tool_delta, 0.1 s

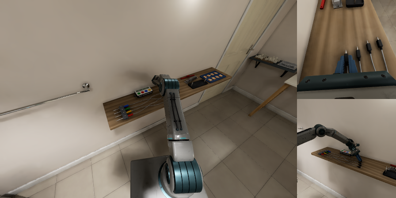R 201 663 813, 59 75 31, 47 0 -89, 11. Base. Camera 685, 0 70 71, 100 0 0

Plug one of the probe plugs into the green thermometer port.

R510499468500487509489 B500500500
